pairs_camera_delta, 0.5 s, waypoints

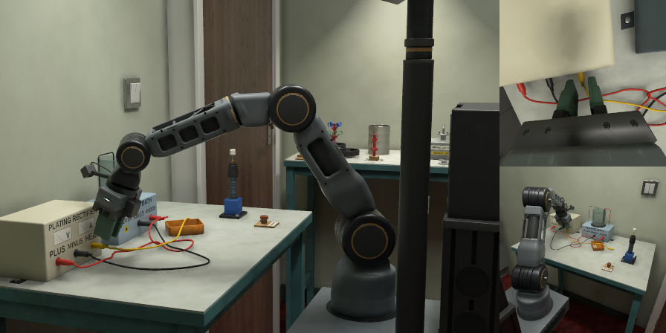R -309 138 1374, -36 89 27, 34 -14 93, 20. Base. Camera 416, -1 -99 -16

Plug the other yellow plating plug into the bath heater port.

position x=+53 y=-49 z=+70 rotation rx=+0.2 ry=+20.7 rz=+3.0 | base forward=+0 left=+0 turn_left=+0.0
